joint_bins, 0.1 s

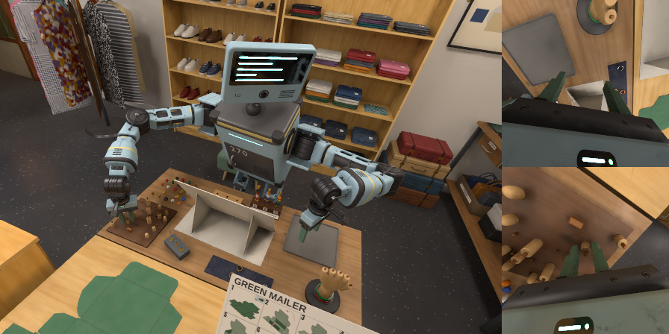R joints 119 43 -119 78 -81 64 -17, 573 -338 815, -1 0 -100, 75 -67 -1, 25. L joints 135 80 -98 122 99 -98 -70, 389 392 1014, 1 0 -100, 93 -37 1, 71. Torso joints 418. Base. Camera 1002 397 1703, -73 -31 -60, -45 89 10

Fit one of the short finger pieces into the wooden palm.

127 128 128 127 129 128 126 57 128 128 128 128 128 128 128 164 128 128 128 128
